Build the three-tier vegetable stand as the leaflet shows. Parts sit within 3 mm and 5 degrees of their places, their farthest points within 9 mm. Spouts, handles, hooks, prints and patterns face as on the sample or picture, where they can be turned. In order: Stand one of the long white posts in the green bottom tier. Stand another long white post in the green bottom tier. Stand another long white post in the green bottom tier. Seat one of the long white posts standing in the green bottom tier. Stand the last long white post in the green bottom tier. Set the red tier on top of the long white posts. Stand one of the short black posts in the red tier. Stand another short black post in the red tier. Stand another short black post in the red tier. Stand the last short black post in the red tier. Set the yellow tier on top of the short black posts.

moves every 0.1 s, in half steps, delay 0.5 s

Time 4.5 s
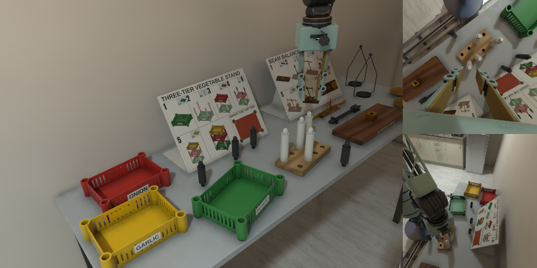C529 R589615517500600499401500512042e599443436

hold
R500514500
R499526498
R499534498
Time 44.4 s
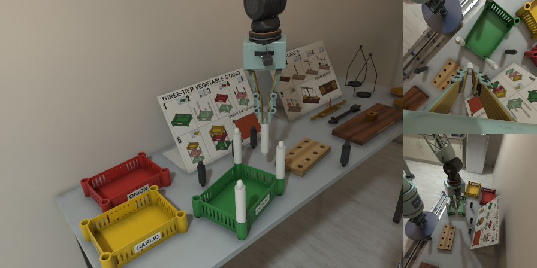C529 R538611475502600502403501523015e573433412

R412496432
R411498431
R409500432
R410502434
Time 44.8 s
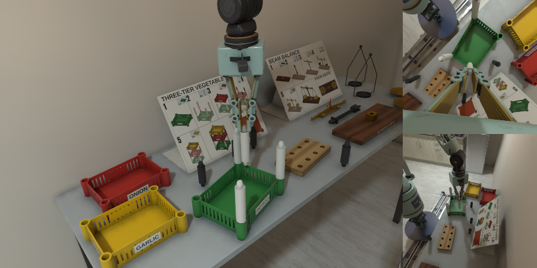C529 R520610461502600502403501523015e565432404

R416504437
R424510441
R441516455
R463520473
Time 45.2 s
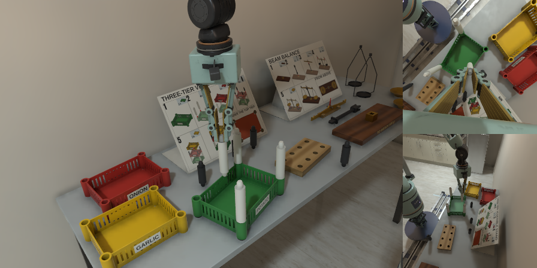C529 R501609447502600502403501523015e556432396

R484514490
R495506497
hold
hold
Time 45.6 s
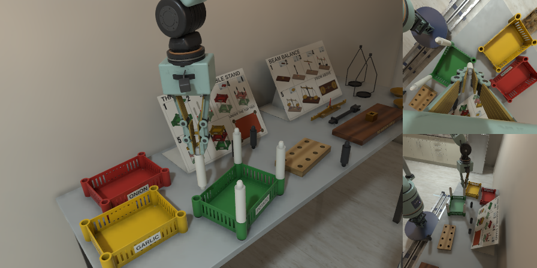C529 R485610435502600501403501523015e546434390

hold
hold
R500502500
hold
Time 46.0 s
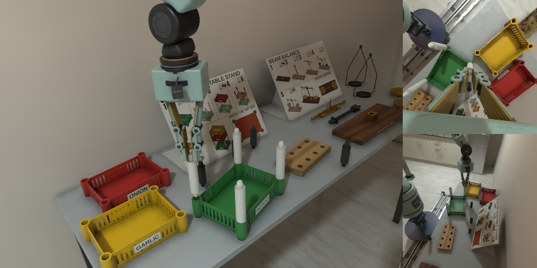C529 R482612432500600500403500523015e543436390

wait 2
R500510503
R499518506
R499524506
R500522503
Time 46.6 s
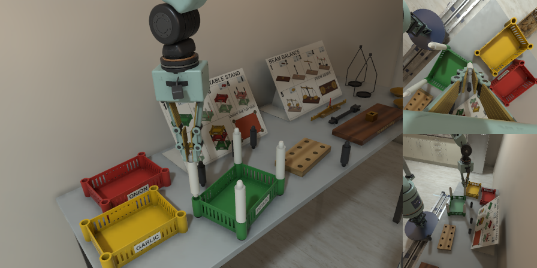C529 R482612432500600500403500523015e543436390

R500522500
R500520500
R500526500
R500532500
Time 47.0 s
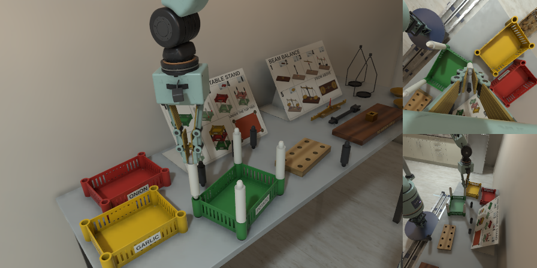C529 R481615433500600500403500523015e542437391

R500532500
R502532499
R500540500
R500540500
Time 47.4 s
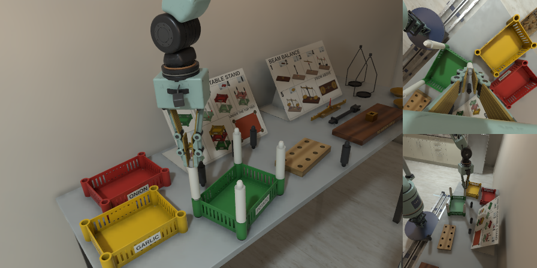C529 R482618433500600500403500523015e539438392

R501532502
R501522502
R501510502
R500498500
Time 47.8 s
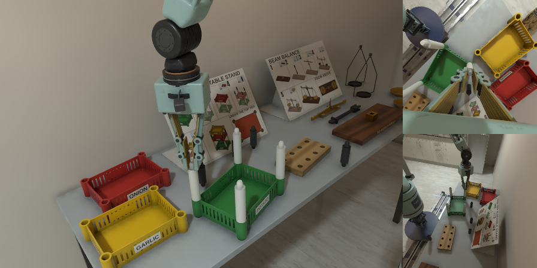C529 R481620433500600500403500523015e538440394

R500496500
R500496500
hold
hold
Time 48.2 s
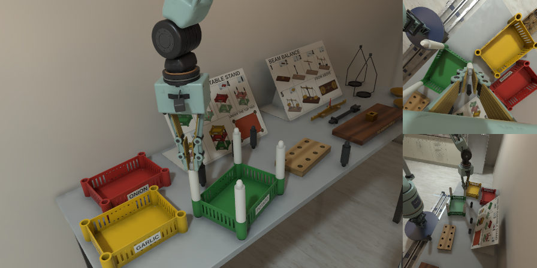C529 R482620433500600500403500523015e538440394

R500498500500500500540
R500498500500500500540
R500498500500500500540
R500500500500500500540
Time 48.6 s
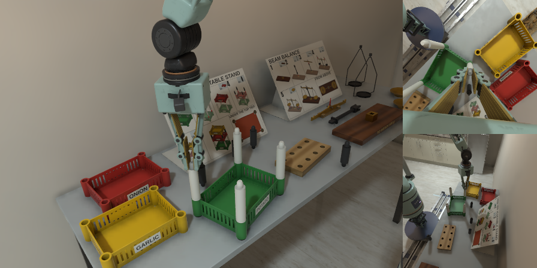C529 R482620433500600500403500523015e538439393

R500500500500500500540
R500500500500500500540
R500500500500500500540
R500502500500500500540
R500502500500500500540
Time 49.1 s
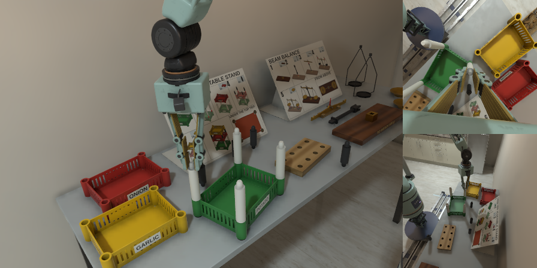C529 R482620433500600500403500523028e538439393

R500500500500500500540
R500500500500500500540
R500500500500500500540
R500500500500500500534
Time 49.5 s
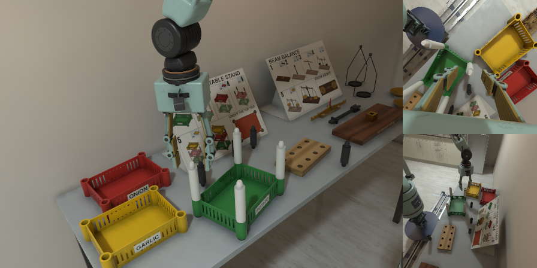C529 R481620433500600500403500523085e538439393

R500500500
hold
hold
hold
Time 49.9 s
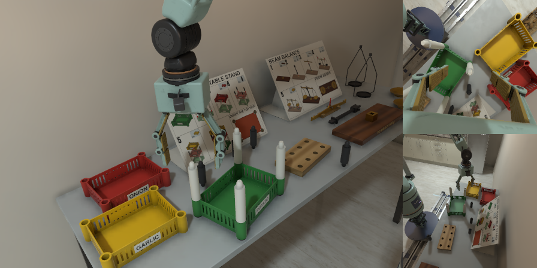C529 R481620433500600500403500523143e538439394

hold
R500486500
R498464501500502500500
R483452511500506500500
R455458526500514500500
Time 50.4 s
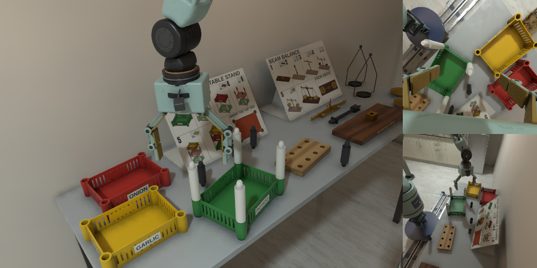C529 R481620433500600500403500523176e538439394

R427482543500520500500
R412506553500522500500
R406530558500524500500
R407546557500524500500
R410554555501524502500
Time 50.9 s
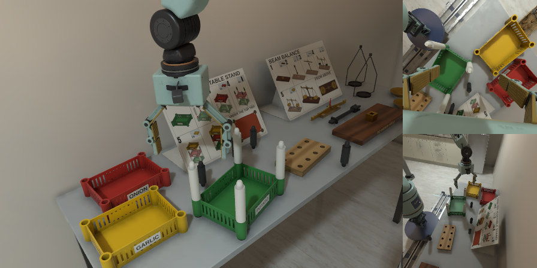C529 R480614434500600500403499525176e541437391

R412558553504524505500
R412564553504524505500
R413564552504524505500
R416568552504524505500
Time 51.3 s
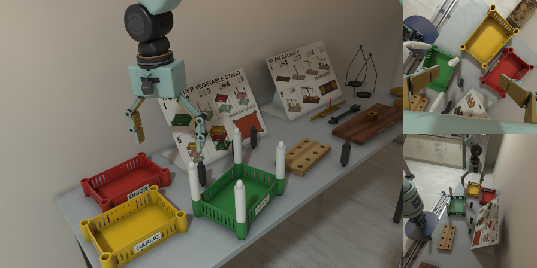C529 R464613444501600500408501540176e532445397

R418568551504524505500
R421570549502524506500
R426572545502524506500
R441566535504520505500
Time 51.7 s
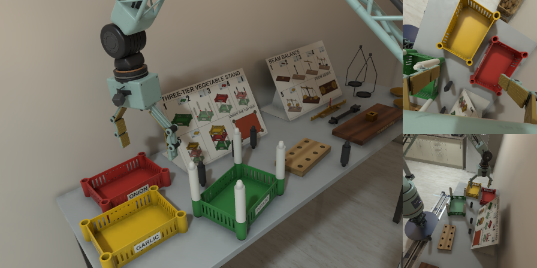C529 R446625455502600499417502555176e516460407

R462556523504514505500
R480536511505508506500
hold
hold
